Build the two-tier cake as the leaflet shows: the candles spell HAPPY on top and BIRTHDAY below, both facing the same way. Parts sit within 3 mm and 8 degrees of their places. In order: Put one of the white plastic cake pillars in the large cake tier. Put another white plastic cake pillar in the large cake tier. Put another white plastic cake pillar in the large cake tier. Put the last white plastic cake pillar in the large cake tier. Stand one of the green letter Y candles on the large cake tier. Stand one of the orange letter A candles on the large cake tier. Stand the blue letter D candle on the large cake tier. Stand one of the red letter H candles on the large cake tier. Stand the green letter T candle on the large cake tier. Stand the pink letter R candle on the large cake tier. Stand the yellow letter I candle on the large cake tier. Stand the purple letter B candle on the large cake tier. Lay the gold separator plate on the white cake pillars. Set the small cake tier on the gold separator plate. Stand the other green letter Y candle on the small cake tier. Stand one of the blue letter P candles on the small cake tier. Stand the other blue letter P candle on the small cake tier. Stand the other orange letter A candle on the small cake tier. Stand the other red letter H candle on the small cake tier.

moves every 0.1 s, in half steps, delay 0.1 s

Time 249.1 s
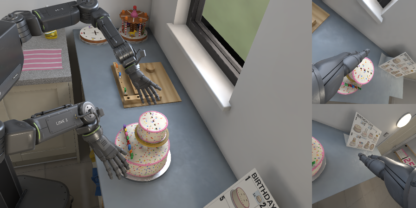C543 R483702389500600500584500446026t558574572i527609592m505616597r483609593l462593580e418631345 L513685459527525407443426464026t558426573i527391592m505384597r482390593l461407581e439642546

Lt502533520i493508506m499531510r502518507l501505503
Lt484560531i489515510m499568494r506558502l509530508
Lt457573526i490517510m501571466r509573473l518555491
Lt458555513i493513506m501547459r507554458l519552470
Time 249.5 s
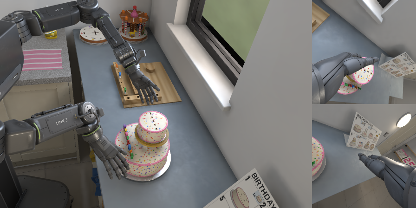C543 R483702389500600500584500446026t558574572i527609592m505616597r483609593l462593580e418631345 L513685459527525407443426464039t548477603i516404601m504448595r488444596l474436588e439642546

Lt466533501r504523463l508532464
Lt485514497l504508475
Lt492506498m500501495r500501494l504500493
Lt497503499r500500496l502500496
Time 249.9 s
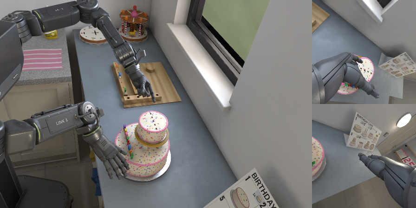C543 R483702389500600500584500446026t558574572i527609592m505616597r483609593l462593580e418631345 L513685459527525407443426464060t514509604i513411604m505463565r492467559l481467552e439642546

Lr500499497l501500498
hold
hold
L496500499505502497500t500496501i499510502
L493500497510504492500t500491502i499515502
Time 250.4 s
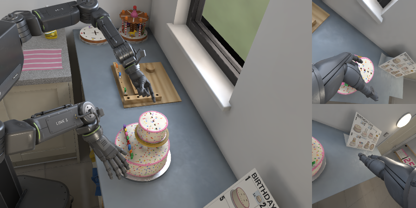C543 R483702389500600500584500446026t558574572i527609592m505616597r483609593l462593580e418631345 L513685459527525407443427464060t513510603i513412604m505464563r492466556l482467550e439642546

L491500496519510484500t500489501i500517501
L489500494524512478500t500486500i500512500
L486502493531514475500t500489500i500511500
L486502491533516472500t500489500i500512500e508490488
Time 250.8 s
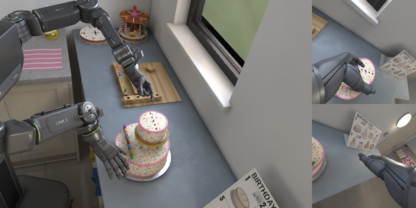C543 R483702389500600500584500446026t558574572i527609592m505616597r483609593l462593580e418631345 L512686458524534409433438459036t513495605i513431605m505464563r492466556l482467550e439641546

L486502491534518470500t500488500i500512500e507484486
L484502491536518470500t500490500i500508500e506484489
L484502493536518470500t500490500i500505500e506488489
L484502491536516470500t500491500i500503500e506496490
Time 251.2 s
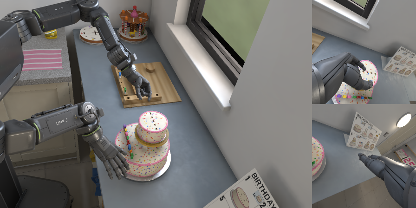C543 R483702389500600500584500446026t558574572i527609592m505616597r483609593l462593580e418631345 L510687457522548415420459456018t513484605i513442606m505464563r492466556l482467550e440639544

L484500491536516470500t500497499i501507498m500500499r500500499e508496488
L484500491535516472500t500499500i500502500r500500499e508496488
L484502491535518472500t500498500i500502500e509494484
L484502491534518470500t501490498i501507498m500500499r500500499l500500499e509494484
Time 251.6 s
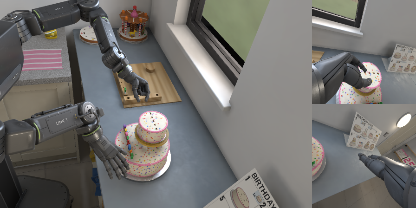C543 R483702389500600500584500446026t558574572i527609592m505616597r483609593l462593580e418631345 L508688456524561424411482458012t513480605i513445605m505464562r492466555l482467550e441638543

L484504491536518470500t500498500i500499500m500499501r500500501l501500500
L483502489536518470500i499498500r500500501
L483504489536516470500t499503501l500500501
L483502489534516470500
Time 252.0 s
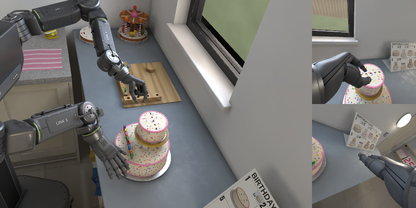C543 R483702389500600500584500446026t558574572i527609592m505616597r483609593l462593580e418631345 L506689455528571435406506466010t513477604i513445605m505463563r492466556l482467550e442637541

L482502492534518470500
L482504492535518472500e508490482
L482506492537518472500
L484506491536516470500
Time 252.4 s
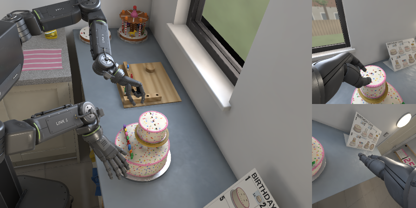C543 R483702389500600500584500446026t558574572i527609592m505616597r483609593l462593580e418631345 L503690454535578447406528479010t513477605i513445605m505463563r492466556l482467550e443635539

L481510490536516470500
L483512489534516470500
L481516490535518472500e511516485
L481520490535518472500e511520485
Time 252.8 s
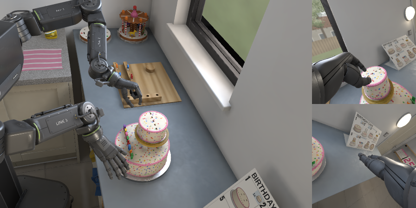C543 R483702389500600500584500446026t558574572i527609592m505616597r483609593l462593580e418631345 L501692453544581460411546496010t513477605i513445605m505463563r492466556l482467550e445636536

L482528492536518470500e512532487
L482538492536518470500e512544489
L482556492534518470500e512562489
L484578493533516472500e514578487
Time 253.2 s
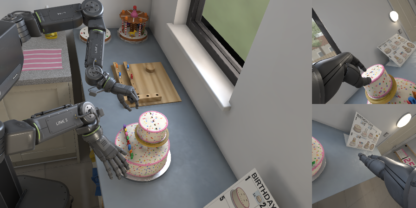C543 R483701389500600500584500446026t558574572i527609592m505616597r483609593l462593580e418630345 L499698451554579472421559516010t513477605i513445605m505463563r492466556l482467550e446642534

L487600495524512478500e506598490
L491610498515508486500e501604487
L494598499
L494576501
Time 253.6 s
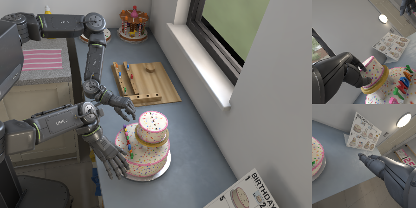C543 R483702389500600500584500446026t558574572i527609592m505616597r483609593l462593580e418630345 L498715451560577477428564527010t513477605i513445605m505463563r492466556l482467550e447658532

L496544501
L496520501
hold
hold
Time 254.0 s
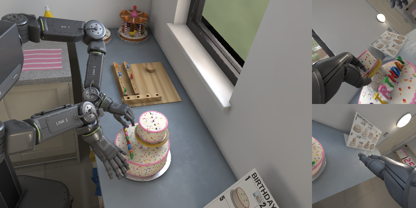C543 R482702389500600500584500446026t558574572i527609592m505616597r483609593l462593580e418630345 L498720451560577477428564527010t513477605i513445605m505463563r492466556l482467550e447662531

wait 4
L500498502
hold
hold
L498498500
hold
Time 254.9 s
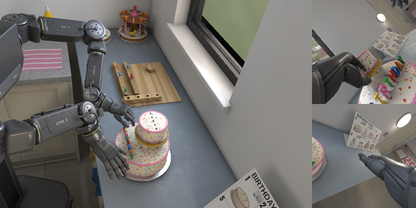C543 R483702389500600500584500446026t558574572i527609592m505616597r483609593l462593580e418630345 L498720451560577477428564527010t513477605i513445605m505463563r492466556l482467550e447662532

hold
L502498500
L506498501
L511498502
L513498503
L513498503
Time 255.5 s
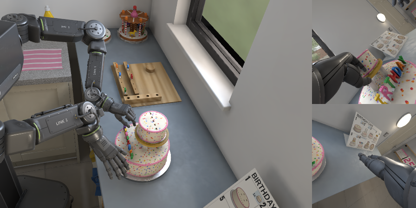C543 R483702389500600500584500446026t558574572i527609592m505616597r483609593l462593580e418630345 L500720451560577477428564527010t513477605i513445605m505463563r492466556l482467550e447662531

L511498502
L506498501
hold
hold
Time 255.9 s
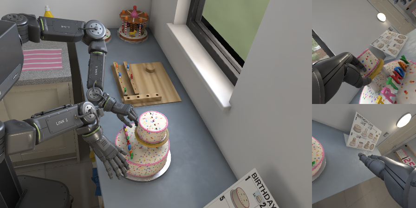C543 R483702389500600500584500446026t558574572i527609592m505616597r483609593l462593580e418630345 L501720451560577477428564527010t513477605i513445605m505463563r492466556l482467550e447662531

hold
L502498502
L504498501
hold
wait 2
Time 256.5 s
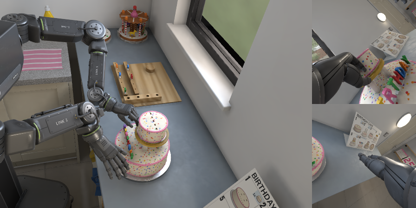C543 R482702389500600500584500446026t558574572i527609592m505616597r483609593l462593580e418630345 L502720451560577477428564527010t513477605i513445605m505463563r492466556l482467550e447662531

L500500502i500499501
L502500502
hold
Li500498500
R498500500 Li499497500
hold
